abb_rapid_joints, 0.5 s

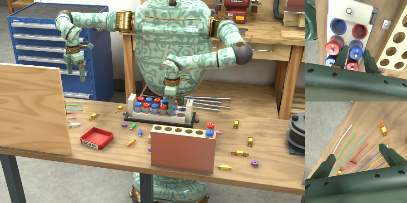R joints 119 89 -107 124 -125 115 -145, 348 -411 177, 0 0 -100, 62 78 0, 110. L joints 95 23 -103 112 111 -94 28, 390 57 77, 1 0 -100, 100 0 1, 38. Torso joints 342. Base. Camera 1828 294 917, -85 -19 -49, -21 98 -1
T_ROB_R: MoveAbsJ [118.9,88.9,-107.4,124.0,-124.9,114.8,-144.5], vmax, fine, tool0;
T_ROB_R: g_MoveTo 110.0;
T_ROB_L: MoveAbsJ [95.4,23.1,-103.0,112.4,111.3,-93.5,28.0], vmax, fine, tool0;
T_ROB_L: g_MoveTo 38.2;
Set_torso [341.7];
Set_base [0.0,0.0,0.0];

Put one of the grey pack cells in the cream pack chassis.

T_ROB_R: MoveAbsJ [118.9,88.8,-107.4,124.0,-124.8,114.8,-144.4], vmax, fine, tool0;
T_ROB_L: MoveAbsJ [103.8,26.3,-100.1,113.2,122.5,-97.5,25.8], vmax, fine, tool0;
